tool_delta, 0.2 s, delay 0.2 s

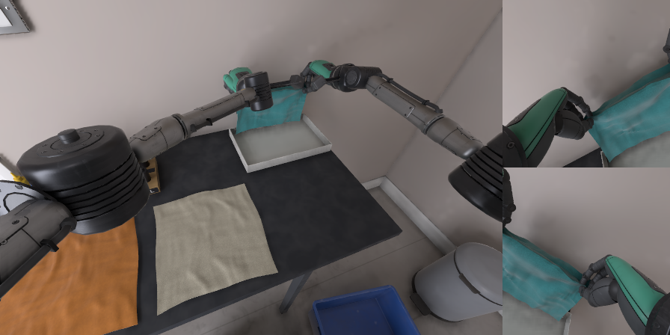R 179 361 677, -22 87 44, -29 -49 82, 0, tips 17 42 123, 22 55 122, 4 45 115, -10 42 60, -22 40 55. L -18 353 611, -10 87 48, 30 49 -82, 0, tips 18 -42 123, 22 -56 124, 4 -44 114, -10 -40 66, -21 -39 60. Base. Head -9 41. Camera 511, 1 74 68, 100 -2 0

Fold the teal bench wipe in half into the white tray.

R498496503t501513495i498490496m501496497r500500500l500500500 L501504503t501488495i499511495m501503499r500500500l500500500 B500500500 E499500
